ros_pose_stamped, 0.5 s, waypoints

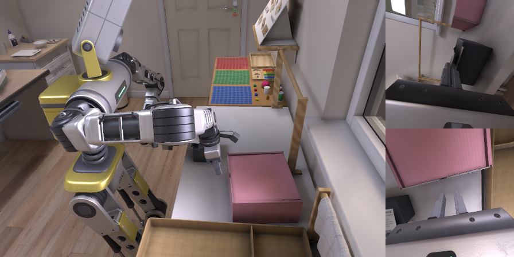R 421 -61 149, 19 0 -98, 2 -100 1, 21. L 289 211 91, 100 -5 0, 0 0 -100, 0. Base. Camera 418 -803 810, -9 83 -55, 100 6 -6
right_pose: {position: {x: 0.4207, y: -0.0607, z: 0.1494}, orientation: {x: 0.995, y: 0.009, z: 0.097, w: 0.002}}
right_gripper: {position: 0.0212}
left_pose: {position: {x: 0.2893, y: 0.2109, z: 0.0911}, orientation: {x: -0.486, y: 0.513, z: -0.513, w: 0.486}}
left_gripper: {position: 0.0005}
base: {forward: 0.0000, left: 0.0000, turn_left: 0.000}

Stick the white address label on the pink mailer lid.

left_pose: {position: {x: 0.2896, y: 0.2105, z: 0.1039}, orientation: {x: -0.485, y: 0.514, z: -0.513, w: 0.487}}
left_gripper: {position: 0.0050}
